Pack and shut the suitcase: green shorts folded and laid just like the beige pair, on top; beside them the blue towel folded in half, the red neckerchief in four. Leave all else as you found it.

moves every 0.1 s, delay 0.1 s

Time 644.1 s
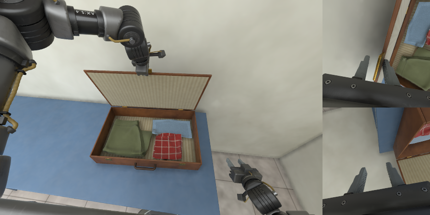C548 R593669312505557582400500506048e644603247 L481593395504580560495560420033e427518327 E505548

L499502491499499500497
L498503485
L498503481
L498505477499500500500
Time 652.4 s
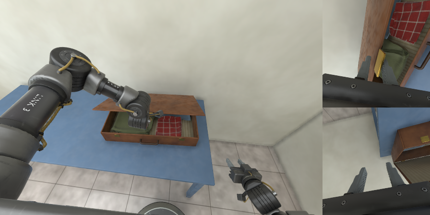C548 R593670312505557582400500506048e644603248 L480646368504567574496574433027e432557334 E505548

L499520491503500500500
L499521491
L499521492502500500500
L499521492502500499500
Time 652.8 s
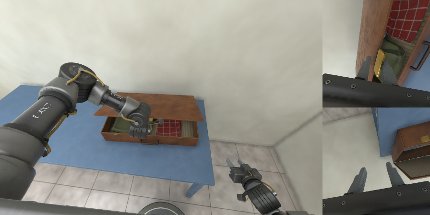C548 R593670312505557582400500506048e644603248 L479655364504565576496576435027e432567333 E505548

L499521493503500499500
L499522493502501500500e502518496
L499521494502500500500e500519496
L499521495502500500503e502516496
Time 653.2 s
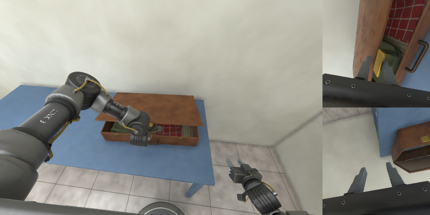C548 R593669312505557582400500506048e644603248 L479663361505562578497578438027e432574332 E505548

L499519496502500500500
L500517497502500500500
L500513497
L500509498501500500500
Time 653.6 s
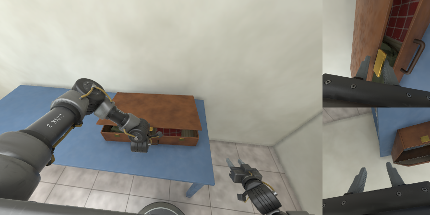C548 R593669312505557582400500506048e644603248 L479670359504560580497580440030e435579330 E505548

L500504499
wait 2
L500500500
L500502500
L500504499
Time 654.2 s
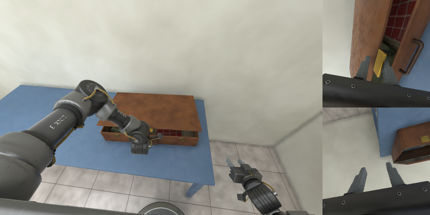C548 R593669312505557582400500506048e644603247 L479672359504560580497580441030e436579330 E505548

L500505499501501500500
L500505499
L499505499
L499505499
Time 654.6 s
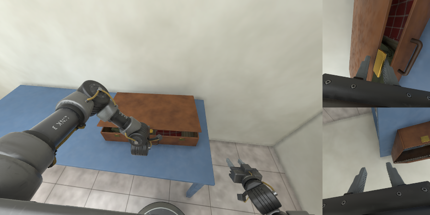C548 R593669312505557582400500506048e644603247 L479674359505559581496581441030e439580330 E505548

L499506499500500500503
L500506500501500500500
L500506500
L500505499
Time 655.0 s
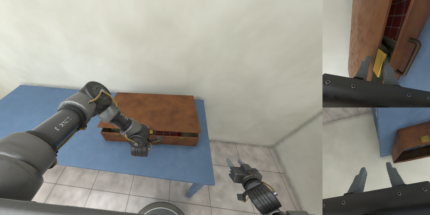C548 R593669312505557582400500506048e644603248 L479677358505558581496581442033e440581330 E505548

L500505499
L500506499501500500500
L500506499
L500505500
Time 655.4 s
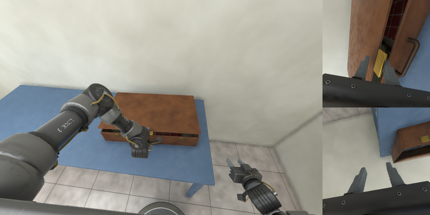C548 R593669312505557582400500506048e644603247 L479679358505558582496582442033e442582329 E505548

L500505500
L500505500
L500506500501500500500
L500506500
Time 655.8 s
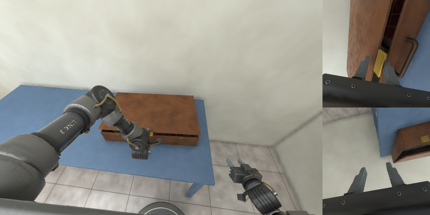C548 R593669312505557582400500506048e644603248 L479681358505557582496582443034e444584328 E505548

L500505500
L500505500
L500505500501500500500
L499506500e499506498
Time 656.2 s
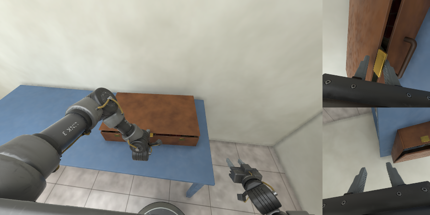C548 R593669312505557582400500506048e644603248 L479684358505557582497582444033e445586328 E505548

L499505500e495506498
L499506500e494506498
L499505500e494506498
L499505500501500500500e494506498
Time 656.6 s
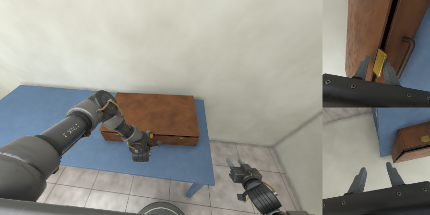C548 R593669312505557582400500506048e644603248 L479686358505556583497583444033e444588327 E505548

L500503500e494505498
L500503501e495504498
L500503501e496504499
L500503501e497504499
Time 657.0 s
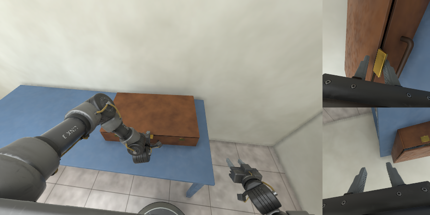C548 R593670312505557582400500506048e644603248 L479688358505555583497583445034e441591326 E505548

L500502501e496503499
L500502501e496503498
L499502501e497504498
L499502500e498503499
